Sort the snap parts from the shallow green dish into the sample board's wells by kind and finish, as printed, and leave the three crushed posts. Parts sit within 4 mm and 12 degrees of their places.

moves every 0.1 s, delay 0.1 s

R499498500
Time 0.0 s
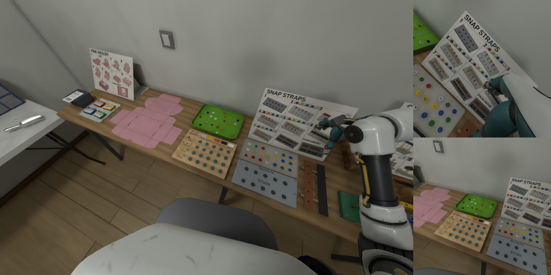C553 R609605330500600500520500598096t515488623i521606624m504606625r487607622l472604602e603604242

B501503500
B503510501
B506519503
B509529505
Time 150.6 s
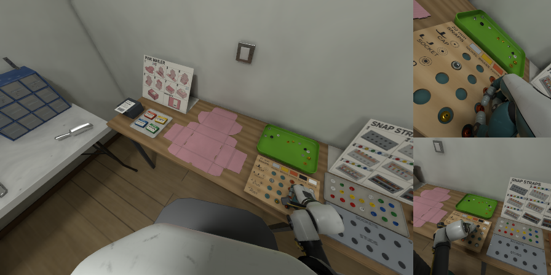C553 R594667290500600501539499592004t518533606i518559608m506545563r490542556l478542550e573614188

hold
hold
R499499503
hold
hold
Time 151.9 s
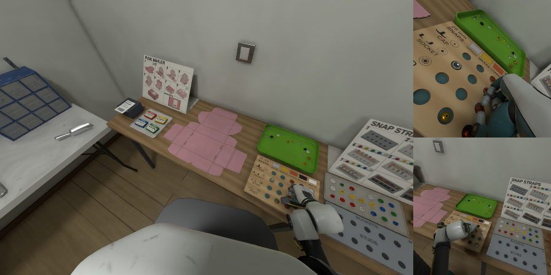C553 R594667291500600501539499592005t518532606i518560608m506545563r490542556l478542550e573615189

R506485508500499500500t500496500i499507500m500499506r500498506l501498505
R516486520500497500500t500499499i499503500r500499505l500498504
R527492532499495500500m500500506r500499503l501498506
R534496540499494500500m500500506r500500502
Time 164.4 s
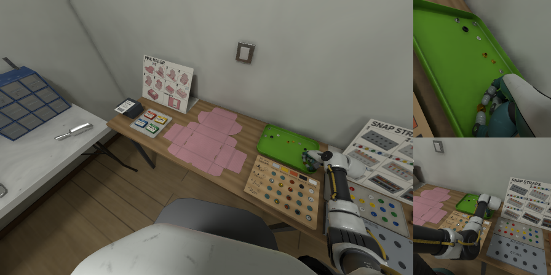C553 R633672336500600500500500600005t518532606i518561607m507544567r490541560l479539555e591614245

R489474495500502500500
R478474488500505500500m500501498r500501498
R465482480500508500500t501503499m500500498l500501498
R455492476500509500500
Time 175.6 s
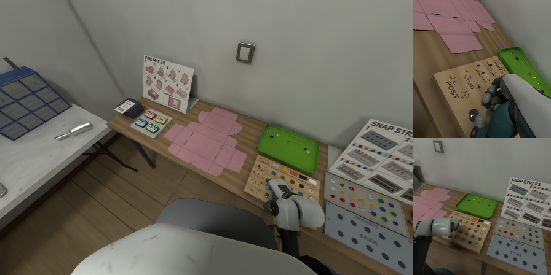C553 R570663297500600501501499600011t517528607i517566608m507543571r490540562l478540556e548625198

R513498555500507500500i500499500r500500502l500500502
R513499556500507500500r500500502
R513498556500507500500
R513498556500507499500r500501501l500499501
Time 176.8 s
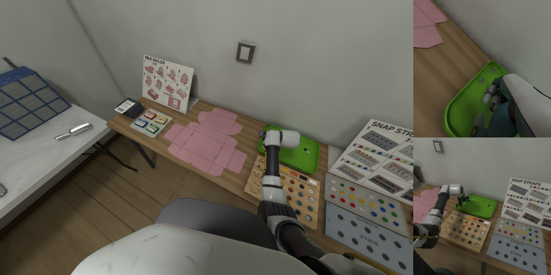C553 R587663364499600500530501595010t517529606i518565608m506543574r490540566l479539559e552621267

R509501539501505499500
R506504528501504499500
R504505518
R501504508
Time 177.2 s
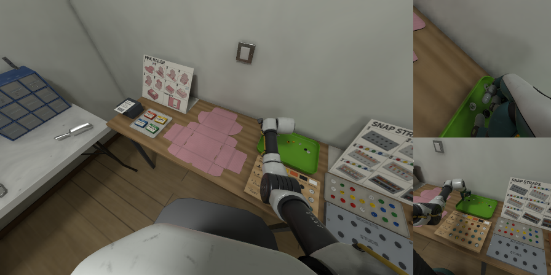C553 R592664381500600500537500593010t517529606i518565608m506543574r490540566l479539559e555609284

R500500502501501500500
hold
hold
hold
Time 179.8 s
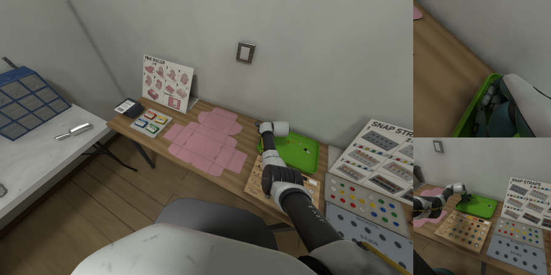C553 R592672383500600501539500592003t517533606i518560608m506543574r490540566l479539559e555605288

Rt500501498i500498498m500500498r500500498l500500499
Rt500503498i500497498m500500497r500500497l500500497
Rl501500497
Rt501504499i501496499m500500497r500500497
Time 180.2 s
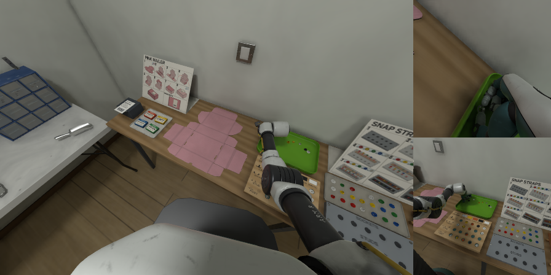C553 R592672383500600500539500592004t517532606i518559607m506543572r490540565l479539558e555605288

Rm500500497r500500497l501501498
Ri501495498m500500497l500500498
Rm500500497r500500497l500500498
Rm500500497l500500498
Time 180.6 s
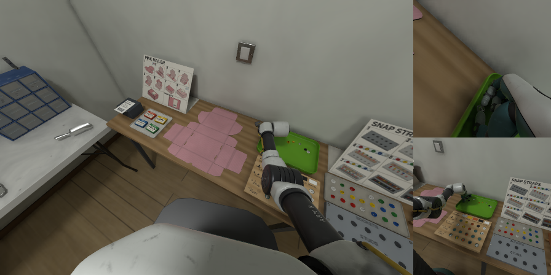C553 R592672383500600501539500592003t518533606i519559607m506543569r490540561l479540555e555605288

R499494499
R499485499t500504498m500500497r500501497l500501498
R498478494500499499500
R495476483500498500500
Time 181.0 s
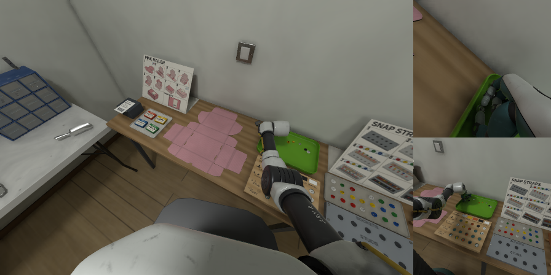C553 R592670383500600500539500592003t518532607i519559607m506543565r490540559l479540553e555606287

R492479471500497500500m500501499r500501499l500501499
R491486459500496500500
R489494451500495500500
R488499446499494500500m500501499r500501499
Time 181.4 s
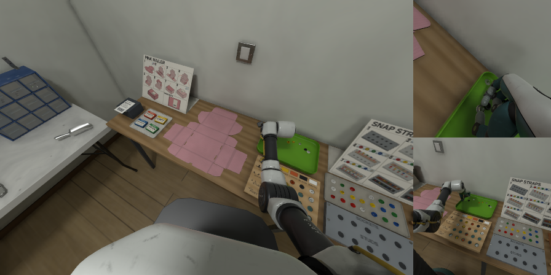C553 R590662373500600501535499594004t518532607i519559607m506544563r490542557l478541551e553616275

R487499444499494500500
R487499443499494500500
R487499443500494501500
R487499444500494501500
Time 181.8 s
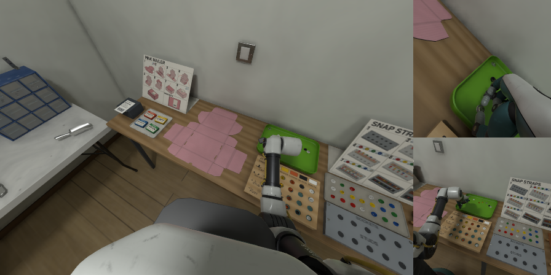C553 R585662350501600501527499596004t518532607i519559607m506545563r490542556l478542551e550627253

R487499444499494500500
R487500444499494500500
R488500444499494500500
R488500445499494500500
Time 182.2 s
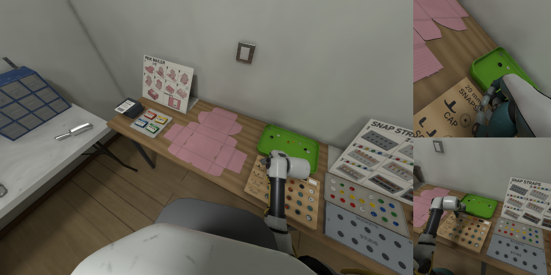C553 R580662328500600501519499598004t518532607i519559607m506545563r490542556l478542551e549631231

R488500448500494501500
R490503457500495501500
R492506467500496500500
R495509481499498500500
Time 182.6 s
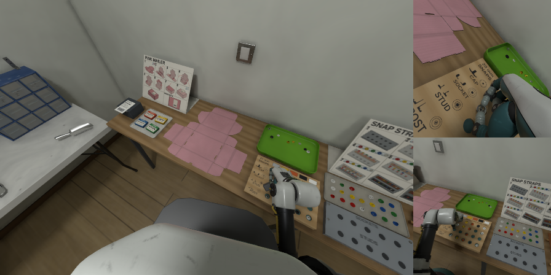C553 R575663307500600501511499599004t518532607i519559607m506545563r490542556l478542551e550629208

R497511492
R499508500
hold
hold
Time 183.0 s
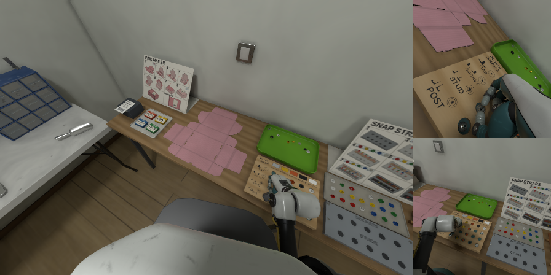C553 R574667301500600500510500600004t518532607i519559607m506545563r490542556l478542551e549627202

hold
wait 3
R499498502
hold
R499499502
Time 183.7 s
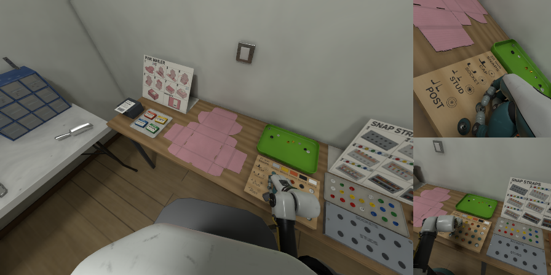C553 R574667302500600500510500600004t518532607i519559607m506545563r490542556l478542551e549627202

hold
hold
Rt499503498i500497499
R500500501t500501499i500499499
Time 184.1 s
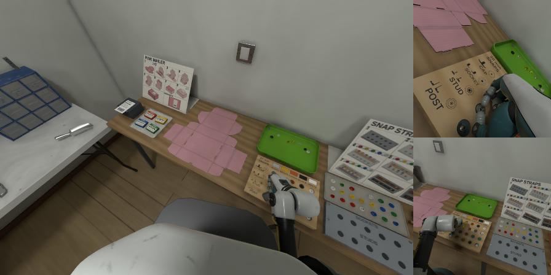C553 R574667302500600500510500600004t518532607i519559607m506545563r490542556l478542551e549627203

Rt500499500i500501500
R500498501t500496500i500503499
R500491504t500494500i500505500
R502485510500501500500i499506500m500499505r500500503l500499501
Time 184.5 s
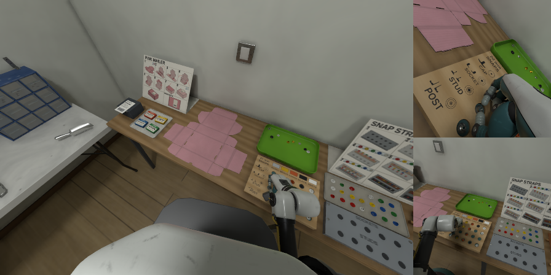C553 R574667302500600500510500600007t518530607i518561607m506545563r490542556l478542551e549627203

R507486525500504500500m500498507r500499504l501498505
R512492540500506500500t499500500m500499508r500498507l500499504
R515496551500507500500m500500506l500499503
R517498555500507500500m500500505r500500504l500500502
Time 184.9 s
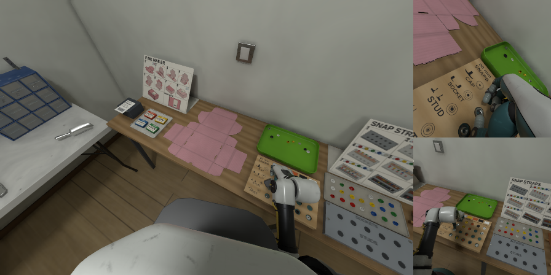C553 R578663314500600500516500599013t518527607i517566607m506543570r490541562l478540555e551630213

R518498555500508500500r500500502
R517498555500508499500m500500502r500500502l501500502
R517498555500508499500
R517499555500508499500r500500502l500500502
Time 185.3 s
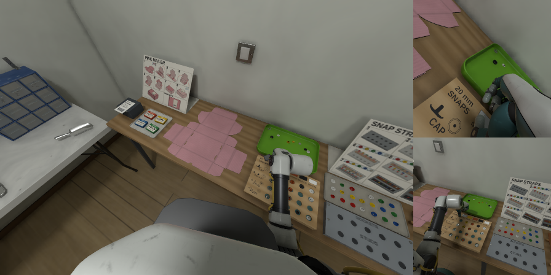C553 R586663336500600500526500597012t517527607i517566607m506543574r490540565l479540557e553630237

R518498556501509499500
R517498556501509499500
R516498554501508500500
R516499552501507500500l501499501
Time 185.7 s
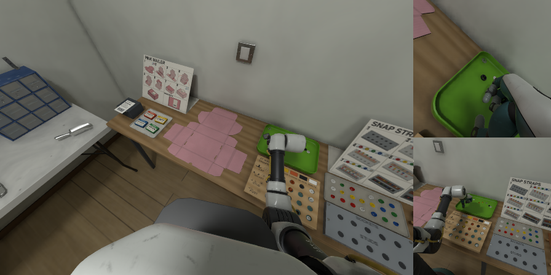C553 R593663359500600500538500593012t517527607i517566607m506543574r490540566l478540559e555624260

R515499547501507499500
R513500540500506499500
R509503529501505499500
R505506518501503499500
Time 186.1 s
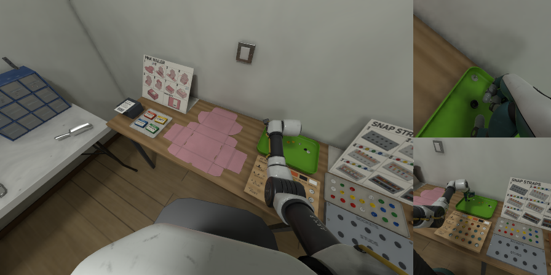C553 R599663377499600499546501589012t517527607i517566607m506543574r490540567l479539560e558611280

R501505508
hold
hold
R499499498
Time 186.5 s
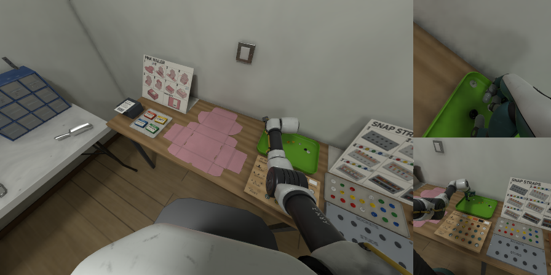C553 R600665381500600500547500588012t517527607i517566607m506543574r490540567l479539560e559606286

hold
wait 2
R500498498
hold
hold
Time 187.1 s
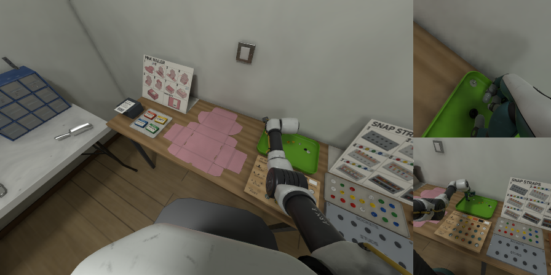C553 R601665381500600500547500588012t517527607i517566607m506543574r490540567l479539560e559606286

hold
R498503498
R498509497
R498514497
R499513499
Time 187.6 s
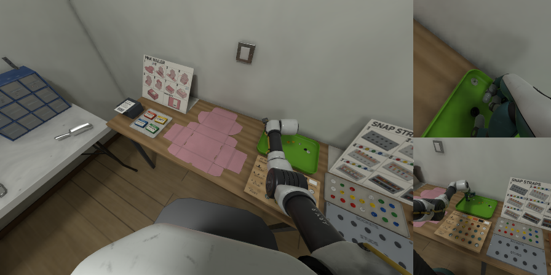C553 R600667380500600500547500588012t517527607i517566607m506543574r490540567l479539560e559606285

R499509500
R499506499
hold
R499499499
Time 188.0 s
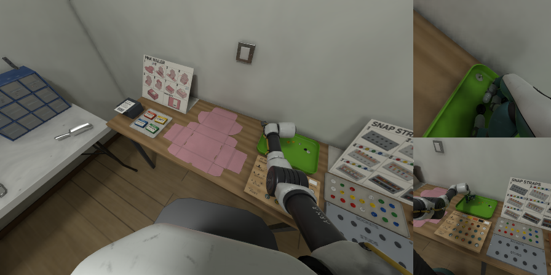C553 R600672380500600500547500588012t517527607i517566607m506543574r490540567l479539560e559605287

hold
Ri500500501
hold
Rt500505500i500496501
R499499499i500495500
hold
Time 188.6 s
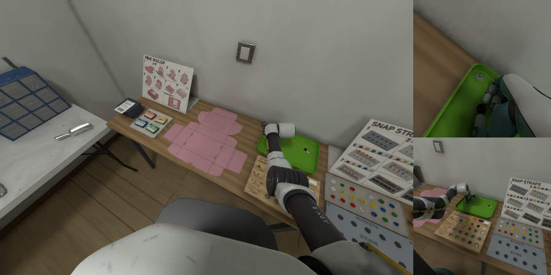C553 R601672380500600500547500588009t517529607i517565608m506543574r490540567l479539560e559605287

Ri501495500
Rt500499499i500499499r500500499
Rt501501498i501497498m500500497r500500497l500500498
hold
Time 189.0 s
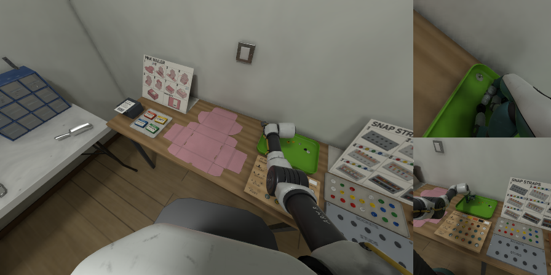C553 R601672380500600500547500588007t517530606i518562608m506543574r490540566l479539560e559605287

Rt501503499i501497500m500500497r500500497l501500497
Ri500497500m500500497r500500497l501500497
Rm500500497
Rt500503499i500497499m500500497r499500497l500500498
